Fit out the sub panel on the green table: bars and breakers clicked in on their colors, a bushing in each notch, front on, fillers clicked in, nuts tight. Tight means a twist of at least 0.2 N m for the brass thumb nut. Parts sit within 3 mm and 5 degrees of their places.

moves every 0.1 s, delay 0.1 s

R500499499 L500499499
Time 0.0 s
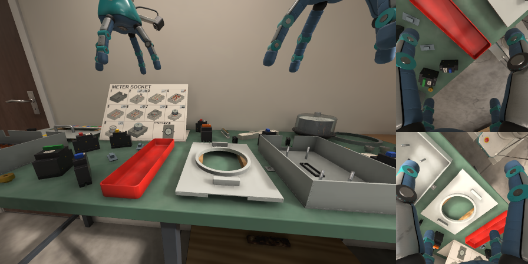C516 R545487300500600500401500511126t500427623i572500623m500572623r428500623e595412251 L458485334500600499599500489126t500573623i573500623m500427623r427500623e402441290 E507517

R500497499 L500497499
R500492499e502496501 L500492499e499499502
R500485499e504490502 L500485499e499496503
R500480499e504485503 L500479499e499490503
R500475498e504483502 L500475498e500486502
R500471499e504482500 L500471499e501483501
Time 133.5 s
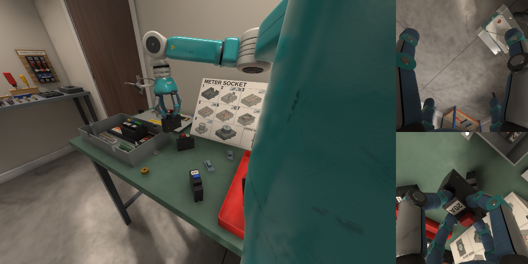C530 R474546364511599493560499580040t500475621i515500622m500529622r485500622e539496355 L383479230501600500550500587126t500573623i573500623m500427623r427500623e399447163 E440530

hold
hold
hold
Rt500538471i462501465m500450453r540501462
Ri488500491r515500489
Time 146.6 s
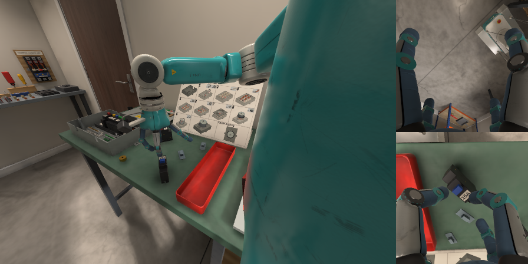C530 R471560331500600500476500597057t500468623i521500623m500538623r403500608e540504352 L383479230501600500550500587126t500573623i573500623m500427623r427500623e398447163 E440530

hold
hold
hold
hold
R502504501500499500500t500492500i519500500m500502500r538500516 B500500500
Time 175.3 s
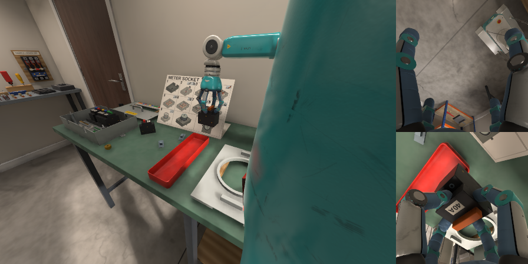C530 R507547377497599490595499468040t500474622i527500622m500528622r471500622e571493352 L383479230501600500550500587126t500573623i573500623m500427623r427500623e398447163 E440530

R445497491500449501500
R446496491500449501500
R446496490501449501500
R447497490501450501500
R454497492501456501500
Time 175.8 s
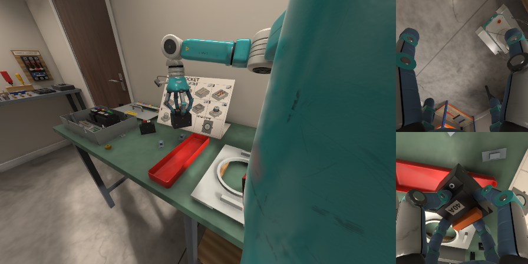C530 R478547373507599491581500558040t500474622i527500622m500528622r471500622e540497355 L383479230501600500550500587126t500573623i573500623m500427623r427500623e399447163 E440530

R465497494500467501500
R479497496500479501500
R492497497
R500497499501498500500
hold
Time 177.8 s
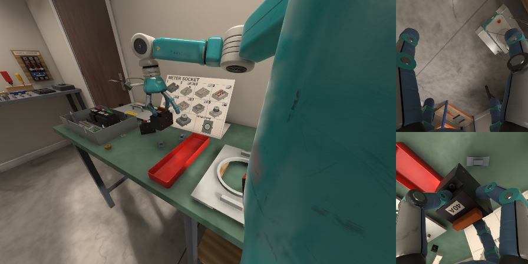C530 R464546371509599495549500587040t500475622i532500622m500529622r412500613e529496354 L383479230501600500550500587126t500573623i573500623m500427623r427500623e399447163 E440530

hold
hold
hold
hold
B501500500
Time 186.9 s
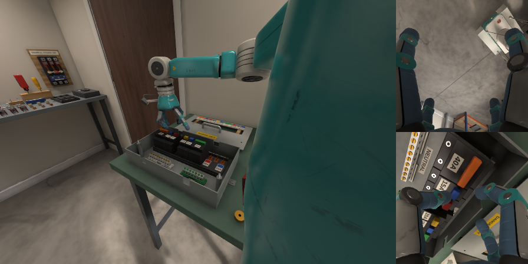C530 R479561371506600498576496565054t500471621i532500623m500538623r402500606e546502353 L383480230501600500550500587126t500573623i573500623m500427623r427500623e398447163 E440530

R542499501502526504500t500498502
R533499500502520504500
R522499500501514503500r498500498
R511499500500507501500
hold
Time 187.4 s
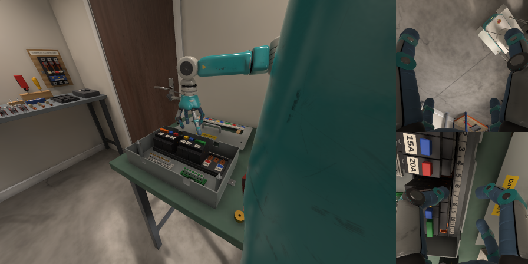C530 R494561371500600500592500538056t500469623i532500623m500538623r404500609e563498353 L383480230501600500550500587126t500573623i573500623m500427623r427500623e398447163 E440530

Rr498500497
R501499499500500500500
hold
hold
B494500500
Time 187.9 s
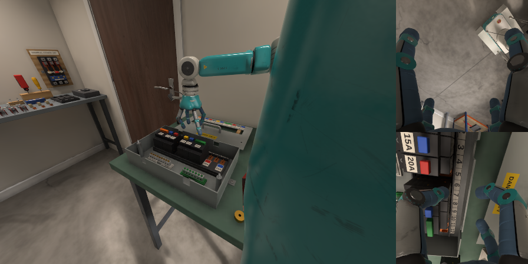C530 R494561371500600500593500538056t500469623i532500623m500538623r405500610e563498353 L383480230501600500550500587126t500573623i573500623m500427623r427500623e398447163 E440530

Rr496500496 B484500500
B473500500
B462500500
Rr497500497 B452500501
B445500501
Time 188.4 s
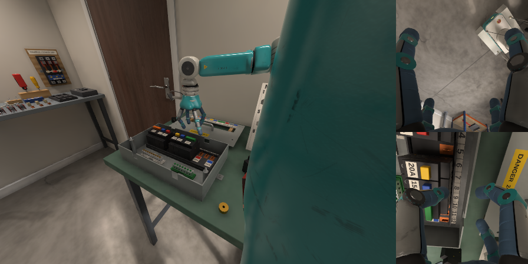C530 R495561371501600500593500538056t500469623i532500623m500538623r404500608e564498352 L383480230501600500550500587126t500573623i573500623m500427623r427500623e399447163 E440530

B439500501
B435500501
B434500502
B435500502
B437500502
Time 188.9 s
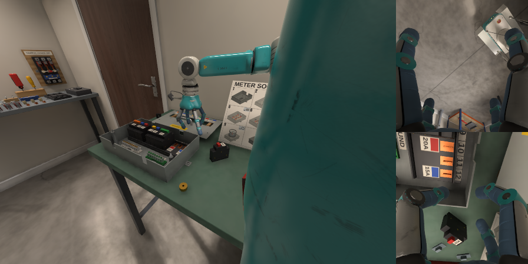C530 R494561371500600500593500538056t500469623i532500623m500538623r404500608e563498353 L383479230501600500550500587126t500573623i573500623m500427623r427500623e398447163 E440530

B442500502
Rr498500498 B449500502
B458500502
R499499501 B468500501
B480500501
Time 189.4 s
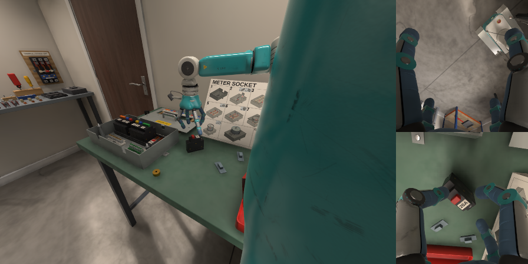C530 R494561371500600500592500538056t500469623i532500623m500538623r403500608e563498353 L383479230501600500550500587126t500573623i573500623m500427623r427500623e398447163 E440530

B491500501
hold
hold
hold
hold
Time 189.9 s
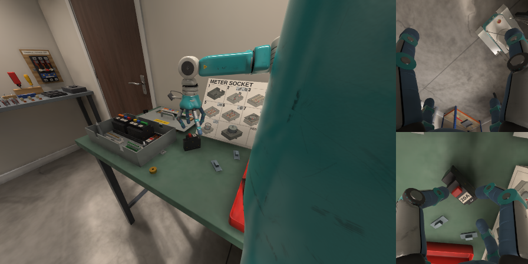C530 R494561371501600500593500538056t500469623i532500623m500538623r403500608e564498352 L383480230501600500550500587126t500573623i573500623m500427623r427500623e399447163 E440530

hold
hold
hold
hold
hold
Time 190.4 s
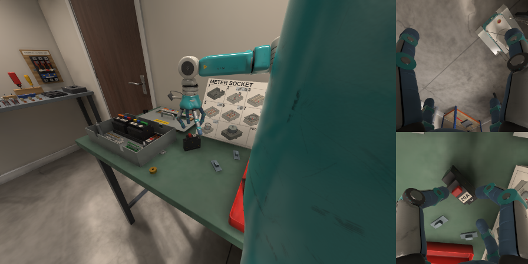C530 R494561371500600500593500538056t500469623i532500623m500538623r403500608e564498352 L383480230501600500550500587126t500573623i573500623m500427623r427500623e399447163 E440530

R504503499500501500500t500491500i508500500m500502501r522500513 B500500500
R505507498m500502500r554500516
R504505498500501500500
Rr539500504
hold
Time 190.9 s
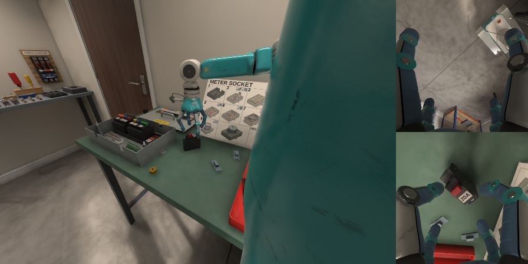C530 R496563371501600500593499537066t500460623i539500623m500540623r453500624e564499352 L383480230501600500550500587126t500573623i573500623m500427623r427500623e398447163 E440530

Rr507500499
R501499500
hold
R501499500
R501499501
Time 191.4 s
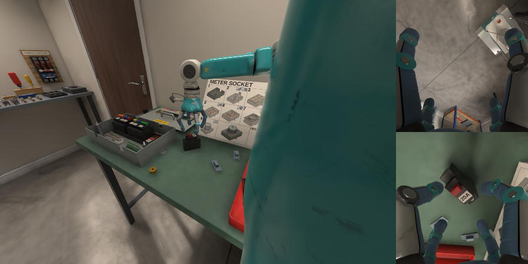C530 R496563371501600500593500537067t500460623i539500623m500540623r459500623e565499352 L383480230501600500550500587126t500573623i573500623m500427623r427500623e398447163 E440530

hold
hold
hold
R501507499
R501515499
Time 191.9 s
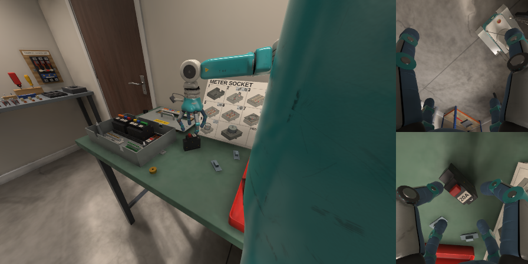C530 R496564371500600500593500537067t500460623i540500623m500540623r459500623e564499352 L383480230501600500550500587126t500573623i573500623m500427623r427500623e398447163 E440530

R501518499
R501517500
R500516500
R501513500
R500506500
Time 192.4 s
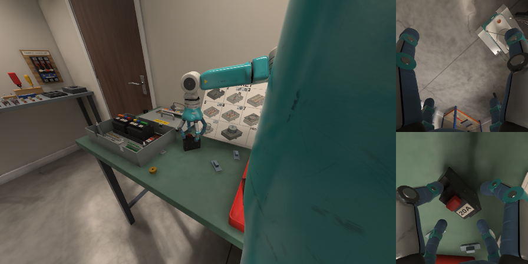C530 R496574371501600500593500537067t500460623i540500623m500540623r459500623e563504350 L383480230501600500550500587126t500573623i573500623m500427623r427500623e398447163 E440530

hold
hold
R501499499
hold
hold
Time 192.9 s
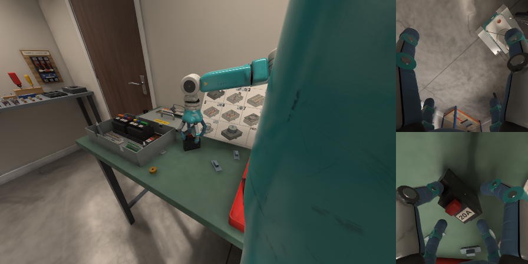C530 R496575371501600500593499537067t500460623i540500623m500540623r459500623e563504350 L383480230501600500550500587126t500573623i573500623m500427623r427500623e398447163 E440530

Rt500505500i495500500m500495500r505500500
hold
Rt500505500i495500500r505500500
Rt500506500i495500500m500495500r505500500
Rt500506500i495500500m500495500r505500500
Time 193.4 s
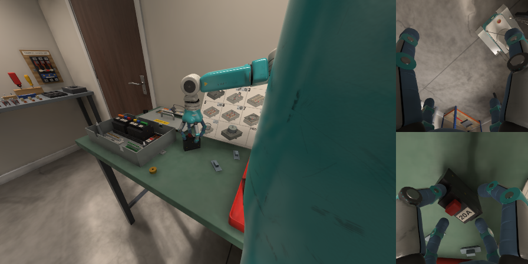C530 R496575371501600500593500537057t500465623i535500623m500535623r464500623e563504350 L383480230501600500550500587126t500573623i573500623m500427623r427500623e398447163 E440530

Rt500506500i495500500r505500500
Rt500506500i495500500m500495500r505500500
Rt500506500i495500500m500495500r505500500
Rt500506500i495500500r505500500
Rt500501499i495500500m500501500r505500500
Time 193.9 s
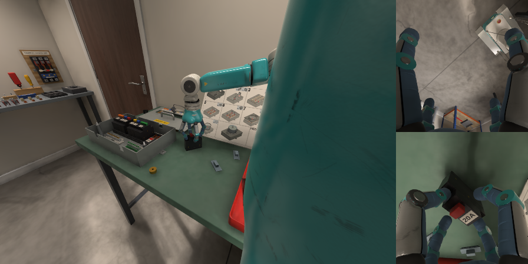C530 R496575371501600500593500537045t500472624i528500623m500531623r471500623e563504350 L383480230501600500550500587126t500573623i573500623m500427623r427500623e398447163 E440530

Rt500500499i495500500r505500500
Ri495500500r505500500
Ri495500500m500499500r505500500
Ri495500500r506500500
Ri495500500r506500500
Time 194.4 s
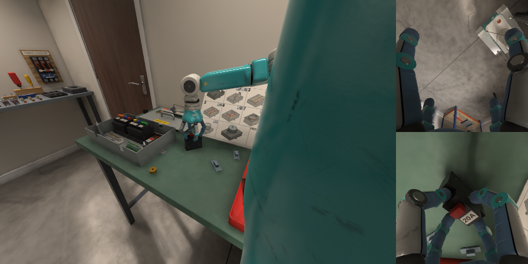C530 R496575371501600500593499537047t500472623i521500623m500532623r478500623e563504350 L383480230501600500550500587126t500573623i573500623m500427623r427500623e398447163 E440530

Ri495500500r506500500
Ri495500500r506500500
Ri495500500r501500500
Rt500509497i488500494m500487496r513500494
Rt500526487i466500474m500463480r534500474
Rt500533480i460500462m500456470r542500462
Ri461500464
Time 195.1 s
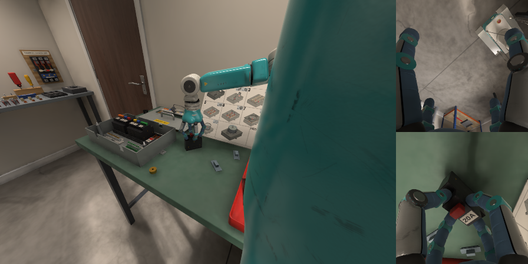C530 R496575371501600500593499537042t500474623i515500623m500529622r484500623e563504350 L383480230501600500550500587126t500573623i573500623m500427623r427500623e398447163 E440530

R501491500i462500465m500458472r540500464
R501478500t500530482i462500466
R500464500
R499453499t500532480i460500463m500456469r541500461
R496452500500504500500t500535476i458500456m500453463r544500454
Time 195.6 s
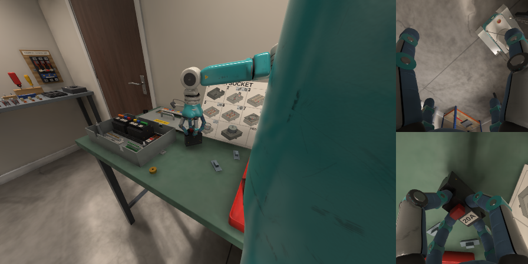C530 R496564371500600500593500537041t500474622i515500622m500529622r484500623e565497352 L383480230501600500550500587126t500573623i573500623m500427623r427500623e398447163 E440530

R489459501500512500500t500538471i456500449m500450456r545500447
R483470501500525500500t500539469i456500445m500450453r546500443
R481481501500539500500e482509501
R481490501499547500500i456500446r545500444
R479494500499550500500
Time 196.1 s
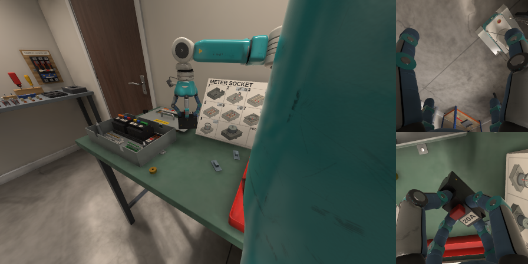C530 R488548371501600500600499493040t500475622i515500622m500529622r484500622e557497354 L383480230501600500550500587126t500573623i573500623m500427623r427500623e399447163 E440530

R477495501500550500500
R475497501500550500500
R475498501500550500500
R475498501500550500500
R475497501500550500500e470512494
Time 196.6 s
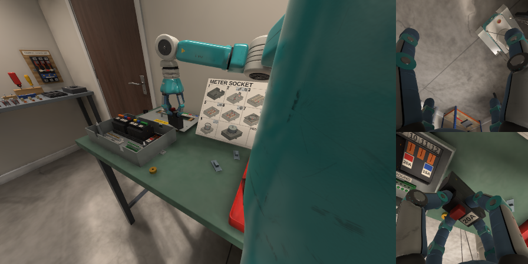C530 R475547372500600500554500416040t500475622i515500622m500529622r484500622e543502353 L383480230501600500550500587126t500573623i573500623m500427623r427500623e399447163 E440530

R475497501500551500500
R476498501500549500500
R477498501500547500500e475497497
R481497501500539500500e480495498
R487497500500527500500
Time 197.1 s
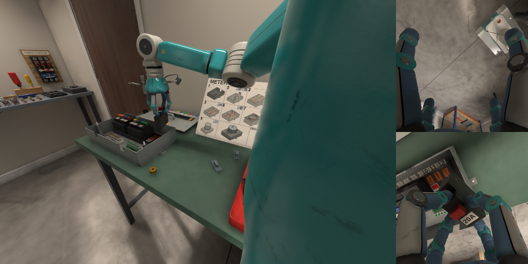C530 R462547373501600500469500405040t500475622i515500622m500529622r484500622e528504350 L383479230501600500550500587126t500573623i573500623m500427623r427500623e399447163 E440530

R493498499500515500500
R498498500500506501500
hold
R502498500500500500500
R501498499
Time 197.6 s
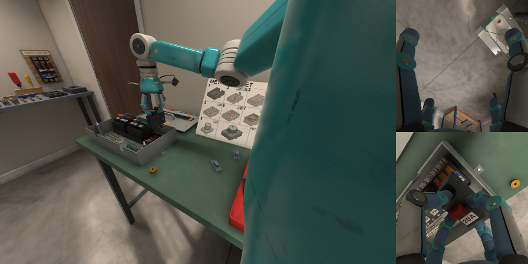C530 R459547373500600500450500413040t500475622i515500622m500529622r484500622e526504350 L383479230501600500550500587126t500573623i573500623m500427623r427500623e398447163 E440530

Rt500538470i473500479r530500477
Ri503500496r496500499
Ri511500498r473500505
Ri511500498
Ri515500500m500449453r473500504
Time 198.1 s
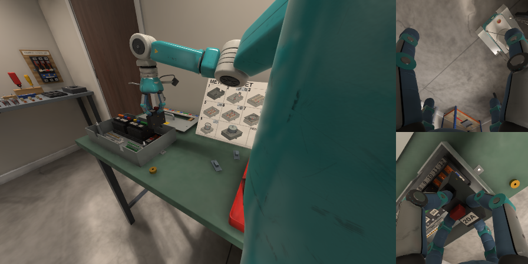C530 R459547373500600500450500413040t500475621i520500619m500529622r474500625e526504350 L383480230501600500550500587126t500573623i573500623m500427623r427500623e399447163 E440530

Ri503500502r472500499
Ri497500502r472500497
Ri493500502r472500495
Rr473500491
Ri496500500r474500488
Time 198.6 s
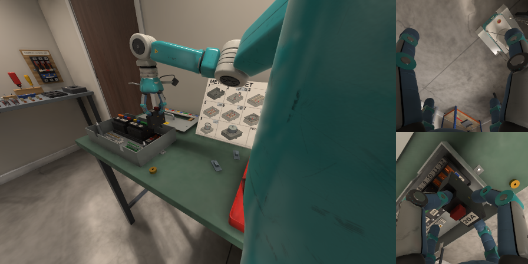C530 R459547373500600500451500413040t500475621i524500622m500529622r433500624e526504350 L383480230501600500550500587126t500573623i573500623m500427623r427500623e399447163 E440530

Rr475500485
hold
hold
hold
hold
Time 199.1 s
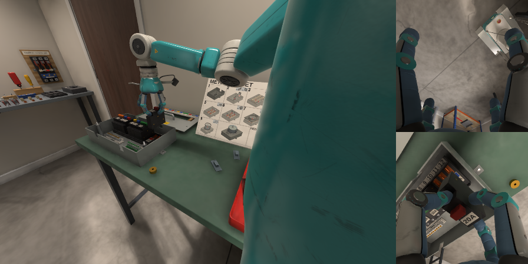C530 R459547373500600500451500413040t500475621i521500622m500529622r406500609e526504350 L383480230501600500550500587126t500573623i573500623m500427623r427500623e399447163 E440530

R501497499
hold
hold
hold
B504500500
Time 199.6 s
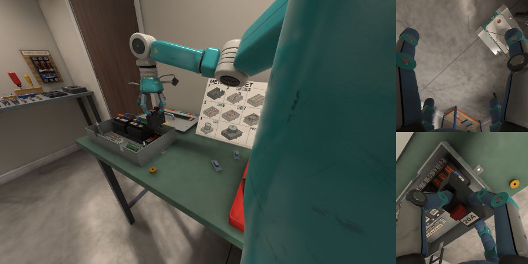C530 R459546373500600500451500413040t500475621i521500622m500529622r405500609e526504350 L383480230501600500550500587126t500573623i573500623m500427623r427500623e399447163 E440530

B517500500
B531500500
B538500500
B535500500
B523500500
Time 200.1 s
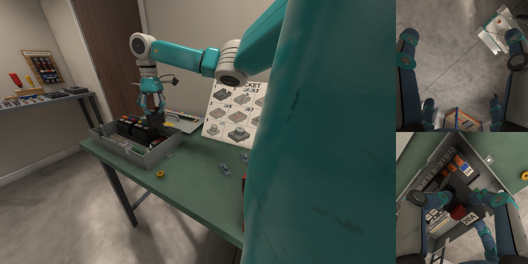C530 R459546373500600500451500413040t500475621i521500622m500529622r405500609e526504350 L383480230501600500550500587126t500573623i573500623m500427623r427500623e399447163 E440530

hold
hold
hold
hold
hold
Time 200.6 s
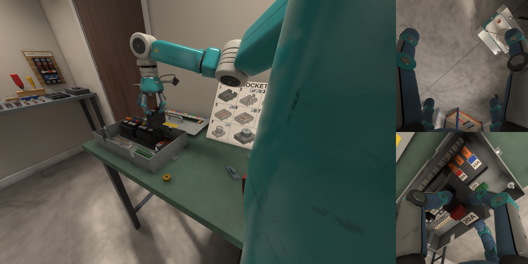C530 R459546373500600500451500413040t500475621i521500622m500529622r405500609e525504350 L383479230500600500550500587126t500573623i573500623m500427623r427500623e398447163 E440530

hold
hold
hold
hold
hold
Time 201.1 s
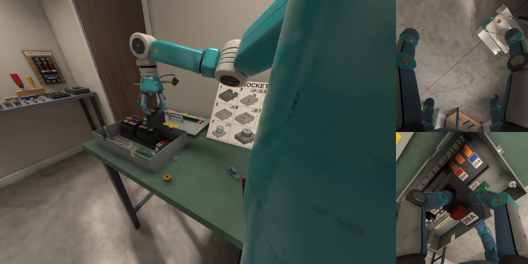C530 R459546373500600500451500413040t500475621i521500622m500529622r405500609e526504350 L383479230501600500550500587126t500573623i573500623m500427623r427500623e398447163 E440530

R503509503
R505521505
R504532504
R501536502
R500531500
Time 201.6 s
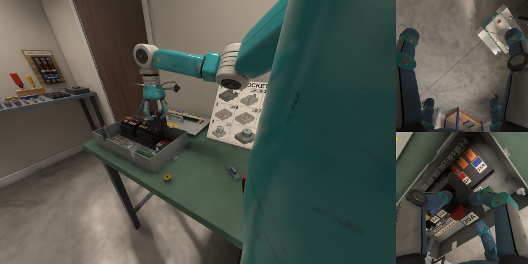C530 R460557375500600500451500413040t500476621i521500622m500529622r405500609e526508348 L383479230501600500550500587126t500573623i573500623m500427623r427500623e398447163 E440530

R501522499
R501511499
R501503499
hold
hold
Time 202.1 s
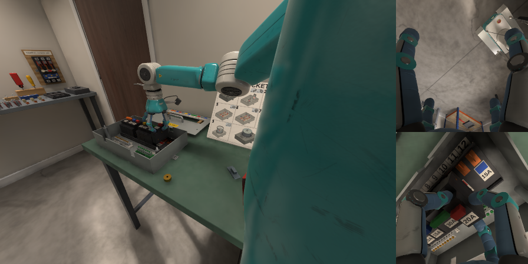C530 R460566375500600500451500413040t500476621i521500622m500529622r405500609e526511347 L383479230501600500550500587126t500573623i573500623m500427623r427500623e398447163 E440530

R500502500
R500507500
R500509500
R500509500
R501509499r499500499
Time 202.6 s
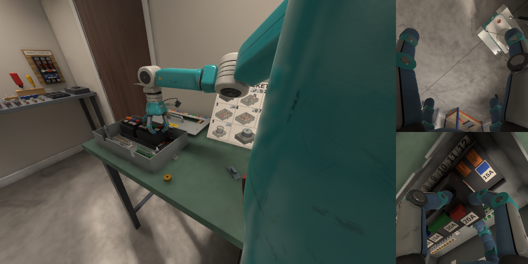C530 R459569375500600500451500413040t500476621i521500622m500529622r404500608e525511346 L383480230501600500550500587126t500573623i573500623m500427623r427500623e399447163 E440530

R501513499499500500500r498500499
R501516500
R501517501
R501517500r505500504
R501515501r504500503
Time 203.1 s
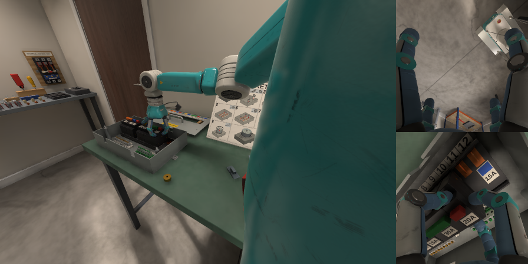C529 R459572376498600501452500413040t500475620i521500622m500528621r399500604e525513346 L383479230501600500550500587126t500573623i573500623m500427623r427500623e398447164 E440530

R501510501r504500504
R501504501
R501499501
R501495501499501498500
R501495501
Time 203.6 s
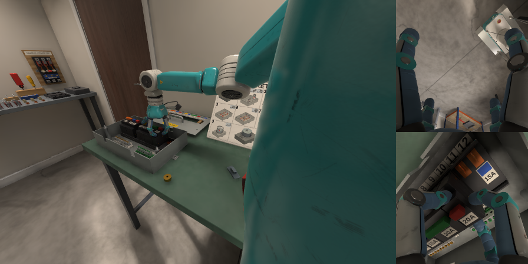C530 R459571375498600500452499412040t500474620i521500622m500528621r399500604e526512346 L383479230501600500550500587126t500573623i573500623m500427623r427500623e398447163 E440530

hold
hold
Rt500513494m500470484r505500504
Rt500492500m500505499
Rt500489500m500515499r506500505
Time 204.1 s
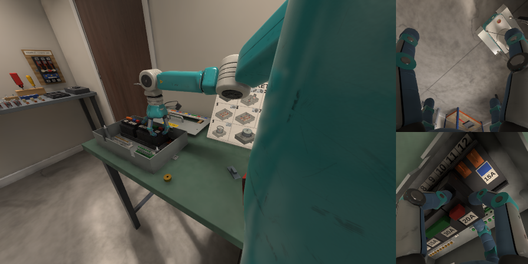C530 R459571375499600500452500412041t500473621i521500622m500528622r400500605e526512346 L383479230501600500550500587126t500573623i573500623m500427623r427500623e399447163 E440530

Rt500490499r507500505
Rt500496500m500517499r507500505
Rt500504500m500503500r506500504
Rt500507500m500496501r503500502
Rt500506500m500492501r499500499
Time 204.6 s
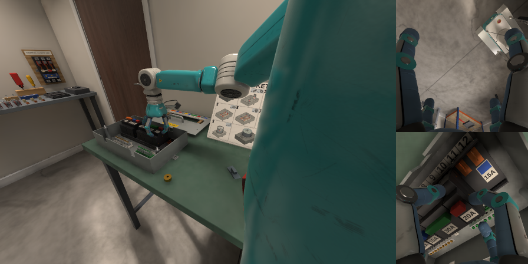C530 R459570375499600500452500412064t500466621i521500622m500543621r407500610e525512346 L383480230501600500550500587126t500573623i573500623m500427623r427500623e399447163 E440530

Rt500504500r495500496
Rr493500494
hold
Rt500503499r493500494
R502497501t500504498
